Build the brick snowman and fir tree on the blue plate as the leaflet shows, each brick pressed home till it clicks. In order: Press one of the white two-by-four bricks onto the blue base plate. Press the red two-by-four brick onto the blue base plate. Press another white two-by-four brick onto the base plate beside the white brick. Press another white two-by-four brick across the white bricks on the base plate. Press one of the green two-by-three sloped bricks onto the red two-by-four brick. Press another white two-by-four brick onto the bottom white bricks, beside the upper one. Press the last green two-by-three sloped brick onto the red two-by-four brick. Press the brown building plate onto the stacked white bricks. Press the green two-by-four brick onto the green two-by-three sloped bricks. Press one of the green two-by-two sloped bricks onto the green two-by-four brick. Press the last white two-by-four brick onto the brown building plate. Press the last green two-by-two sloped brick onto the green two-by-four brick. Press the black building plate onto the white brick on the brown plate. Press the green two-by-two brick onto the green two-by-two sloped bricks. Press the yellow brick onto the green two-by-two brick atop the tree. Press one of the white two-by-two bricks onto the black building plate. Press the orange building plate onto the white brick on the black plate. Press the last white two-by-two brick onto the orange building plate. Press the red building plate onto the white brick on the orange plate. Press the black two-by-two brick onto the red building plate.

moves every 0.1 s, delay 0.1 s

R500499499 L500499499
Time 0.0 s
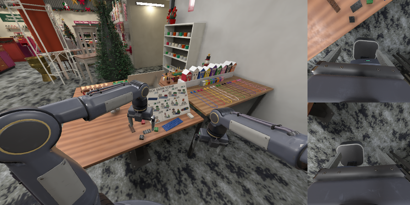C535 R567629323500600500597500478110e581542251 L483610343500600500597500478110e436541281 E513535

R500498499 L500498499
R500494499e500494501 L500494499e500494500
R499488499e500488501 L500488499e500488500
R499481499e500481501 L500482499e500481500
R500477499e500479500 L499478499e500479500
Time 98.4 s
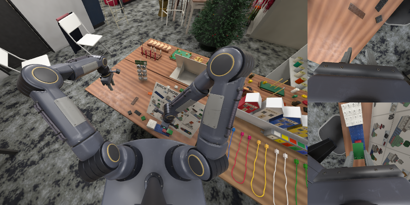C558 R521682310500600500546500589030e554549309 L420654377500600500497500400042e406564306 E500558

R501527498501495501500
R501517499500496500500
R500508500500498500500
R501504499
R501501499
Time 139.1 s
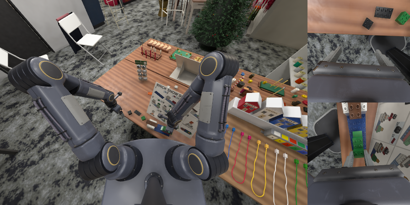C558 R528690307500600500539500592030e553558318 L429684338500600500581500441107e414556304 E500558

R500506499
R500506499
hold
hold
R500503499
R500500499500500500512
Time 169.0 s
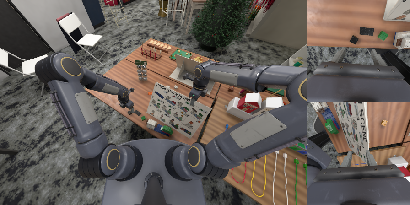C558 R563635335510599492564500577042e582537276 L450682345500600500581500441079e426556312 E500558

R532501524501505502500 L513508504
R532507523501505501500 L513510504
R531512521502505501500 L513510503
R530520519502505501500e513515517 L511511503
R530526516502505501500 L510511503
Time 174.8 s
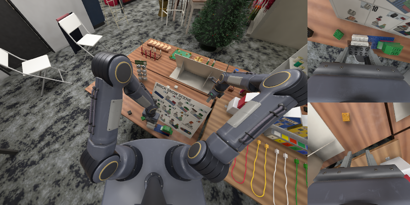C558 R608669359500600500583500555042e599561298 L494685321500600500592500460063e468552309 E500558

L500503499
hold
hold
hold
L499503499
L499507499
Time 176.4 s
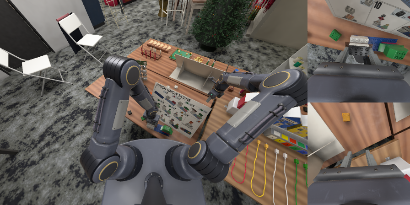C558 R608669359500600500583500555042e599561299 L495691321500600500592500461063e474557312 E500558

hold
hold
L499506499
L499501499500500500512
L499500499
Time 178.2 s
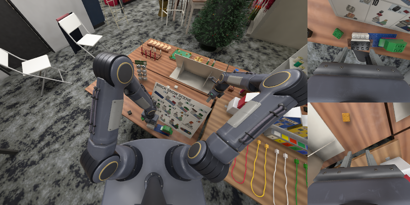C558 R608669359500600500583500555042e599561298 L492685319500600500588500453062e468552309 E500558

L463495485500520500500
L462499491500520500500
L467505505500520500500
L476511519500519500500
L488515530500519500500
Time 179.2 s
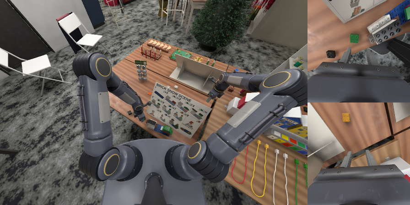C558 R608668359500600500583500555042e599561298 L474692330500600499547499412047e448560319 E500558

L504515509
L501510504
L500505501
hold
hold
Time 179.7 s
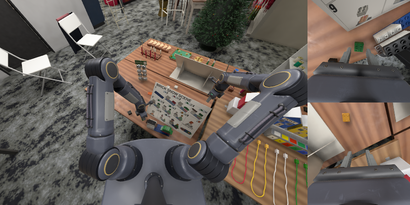C558 R608669359500600500583500555042e599560298 L476699336500600500547500412047e451567324 E500558

hold
L499507499
L500515499
L500518499
L500516499500499500460
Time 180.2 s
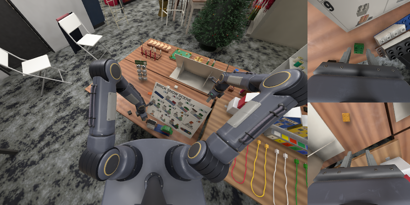C558 R608669359500600500583500555042e599561298 L476703336500600500547500412047e453569325 E500558

L499510499500499500460
L499504500500500500460
hold
L499500499500500500468
hold
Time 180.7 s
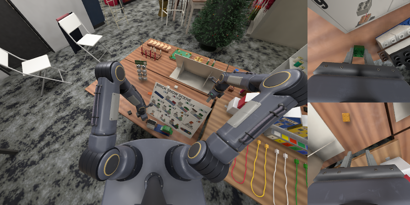C558 R608669359500600500583500555042e599561298 L476707336500600500548500412030e455573327 E500558

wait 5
L499494499
L499487499500501500500
L500476499501505500500e482484492
L502467497500509500500e477479488
L507459495500513500500e477474484
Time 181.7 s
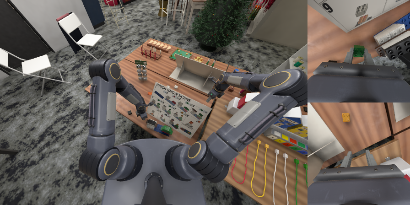C558 R608669359500600500583500555042e599561298 L476700336500600500544500410030e452569325 E500558

L512455492500515500500
L519456488500515500500
L525459483500515500500
L532466480500516500500
L536474478500516500500
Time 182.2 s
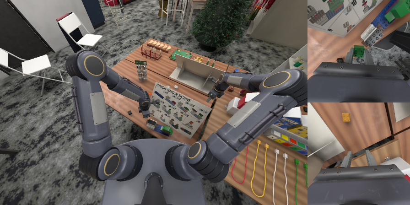C558 R608669359500600500583500555042e599561298 L486679330500600501519501402030e445556315 E500558

L540480476499516499500
L542486474499515499500
L543492473500515500500
L544497473500515500500
L543504474500515500500
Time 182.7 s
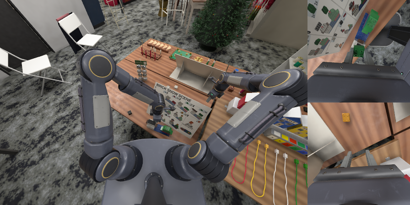C558 R608669359500600500583500555042e599561298 L507671318500600500491500400030e455552312 E500558

L540511476500515499500
L532518479500515499500
L523521485500515499500
R499499499 L512518492500512500500
L504513496500508500500
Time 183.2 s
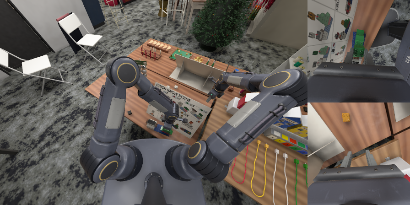C558 R608669359500600500583500555042e599561298 L524679308500600500465500406030e473559314 E500558

L500507499
L499503500
hold
L499500499
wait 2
L499504500
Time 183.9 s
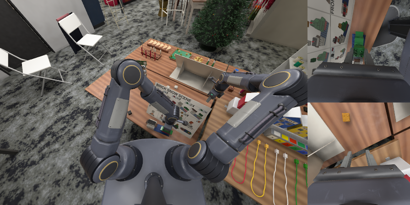C558 R608669359500600500583500555042e599561298 L524682308500600500461500408030e476562315 E500558

L499507500
L500508500
L500506499
L499505499
L499505499
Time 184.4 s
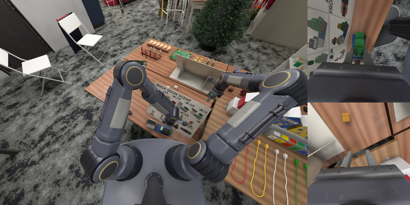C558 R608669359500600500583500555042e599561298 L525685308500600500461500408030e477564315 E500558

L499505499
L499506499
L499507499
L499507499
hold
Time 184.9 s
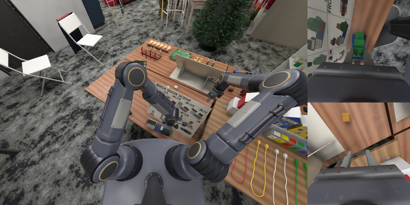C558 R608669359500600500583500555042e599561298 L525686308500600500461500408030e479565316 E500558

hold
L499504499
L499500499500500499512
hold
hold
hold
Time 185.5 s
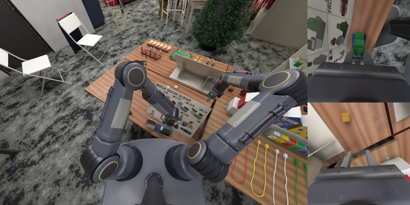C558 R608669359500600500583500555042e599561298 L525686308500600500461500408030e478564316 E500558

hold
hold
L499499499
hold
L499499499
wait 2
R498494500500501500504 L499489499
R495489502 L497480500e486491499
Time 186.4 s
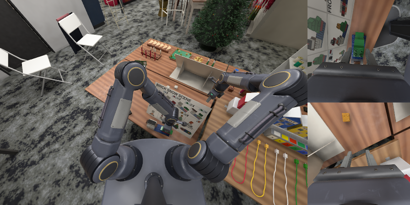C558 R608669359500600500583500555042e599561298 L524686308500600500461500408042e478564316 E500558

R489487506 L489476507e476488501
R483491509500501500500 L478480515500499500500e469489503
R477497514 L467485524500497500500e462491504
R474504515500501500500 L460491529500497500500
R474510516 L455494532500497500500
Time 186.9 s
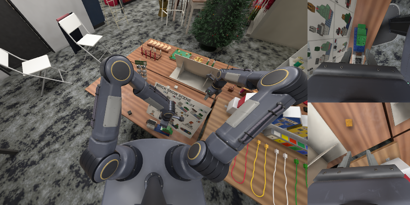C558 R602665363500600500584500554046e596559300 L517677314500600500463500407042e465559316 E500558

R476515514501501500500 L455496532500497500500
R478519513 L455498533
R479522513500501500500 L454499534501497501500
R481523511500501500500 L455501532501497501500
R483526510500501500500 L454501533500497500500
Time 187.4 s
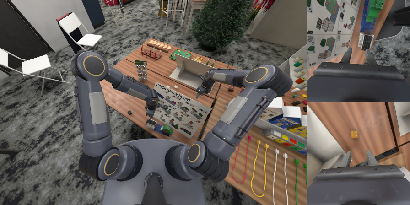C558 R590673370500600500585500552046e592565309 L494675331500600500467500406042e444557317 E500558

R486528508 L454503533500497500500
R488529507500501500500 L455504533500497500500
R490531505501501500500 L455507532501497500500
R493530504501501500500 L456509531501497500500
R495527502 L463512526500497500500
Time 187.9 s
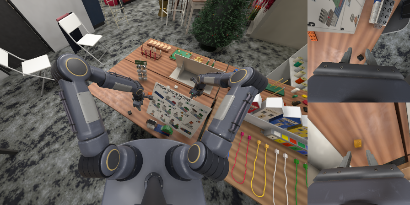C558 R583688375500600500586500551046e589575318 L471677348500600500472500404042e427561316 E500558

R498522501500501500500 L471513521
R499516499 L481513513500498500500
R500509499 L491510506
L497506501
hold
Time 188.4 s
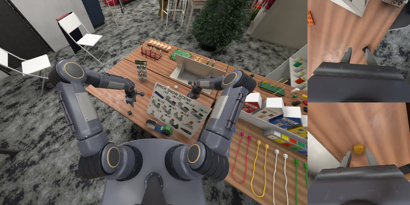C558 R582699375500600500587500550046e588582322 L458683357501600499476500403042e421567318 E500558

hold
R499499499
hold
hold
L501499499
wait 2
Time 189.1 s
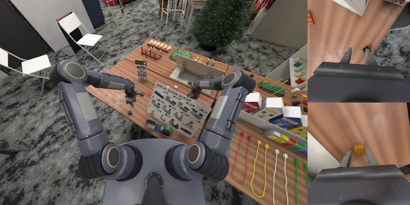C558 R582699375500600500587500550046e588583322 L458684358501600500476500403042e421568319 E500558

hold
R500507500
R500515500
R500519499
R500516499501501500460
R500509499501501500460
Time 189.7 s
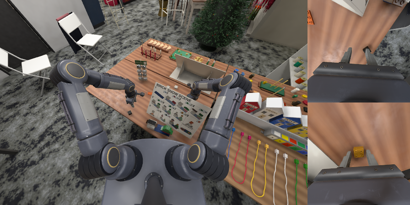C558 R582705376500600500587500550046e588587324 L458684358501600500476500403042e421568319 E500558

R500503499500500500460
hold
R499499499
R499499499500500499465
hold
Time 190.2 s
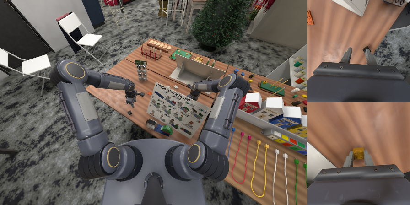C558 R582707376500600500587500549030e588588324 L458684358501600500476500403042e421568319 E500558

R499499499500500500500
hold
hold
hold
R500494499
R500486499e504494496
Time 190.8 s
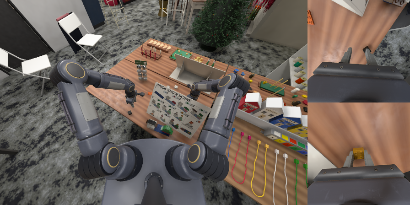C558 R582707376500600500587500549030e588588324 L458684358501600500476500403042e421568319 E500558

R500474499500498500500
R500464499500496500500
R498454498500495500500
R497447497500495500500
R496444495500495500500
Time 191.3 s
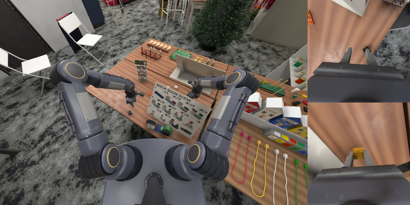C558 R582693375500600500585500553030e589578320 L458684358501600500476500403042e421568319 E500558

R496443494500495500500
R494444492500494500500
R492444490500494500500
R490447487499494500500
R488447486499494500500
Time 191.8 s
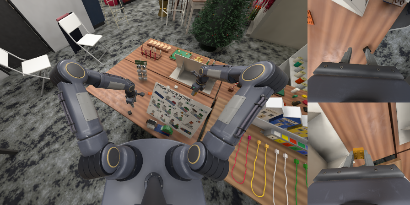C558 R580664372500600501579500561030e588560308 L458684358501600500476500403042e421568319 E500558

R485449483500495500500
R482450480500495500500
R479453475500494500500
R477457472499494500500
R473462467499495500500
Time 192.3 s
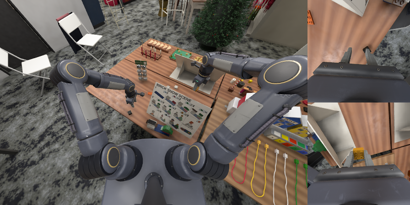C558 R572638363500600501572499569030e585546293 L458684358501600500476500403042e421568319 E500558

R470469464499495500500
R466477461500494501500
R465484459500494500500
R464493458500495500500
R465500458499495500500
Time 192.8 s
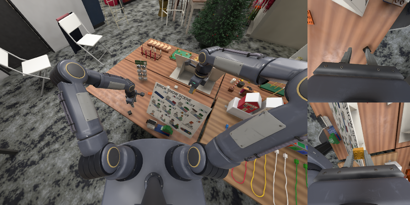C558 R556624345500600501565499576030e581537276 L458684358501600500476500403042e421568319 E500558

R464509458499494501500
R466516460500494501500
R468524463500495500500
R471531465500495500500
R473538468500494500500
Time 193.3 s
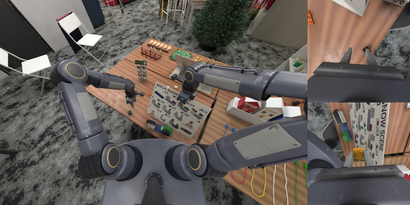C558 R539630325500600500558499582030e579534268 L458684358501600500476500403042e421568319 E500558

R477542472500494501500
R481545477500494501500
R484549481500495501500e488513547
R488552486500495500500
R491551490500495500500
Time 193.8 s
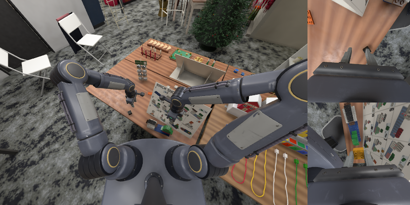C558 R527652311500600500549500587030e574537284 L458684358501600500476500403042e421568319 E500558

R495546493500494500500
R497539495500494500500
R499526497500496500500
R500517498501497500500
R501508500
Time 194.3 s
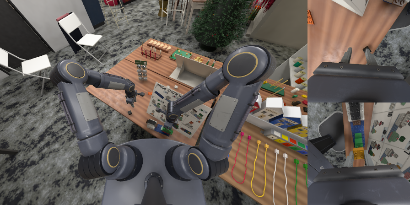C558 R525674308500600499541501591030e561546305 L458684358501600500476500403042e421568319 E500558

R501503500
hold
R500500499
hold
hold
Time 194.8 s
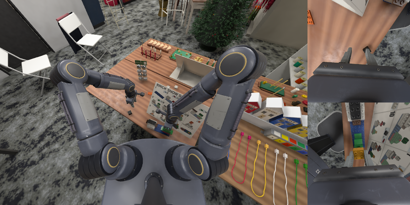C558 R525677308500600500539500592030e559547307 L458684358501600500476500403042e421568319 E500558

hold
hold
R501500499
hold
R501500499
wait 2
R501504499
R501507499
R501508499
R500506499
